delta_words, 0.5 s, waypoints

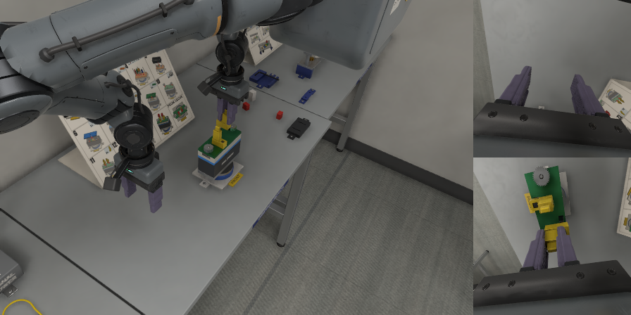R 28 663 849, 0 100 0, -83 0 56, 19. L -153 685 565, 0 100 0, -84 0 54, 65. Base. Camera 858, 6 69 72, 100 -8 0

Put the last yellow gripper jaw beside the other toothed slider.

R left 1 down 7 near 2 ccw 1 close 8 L right 0 tipaway 0 B500500500
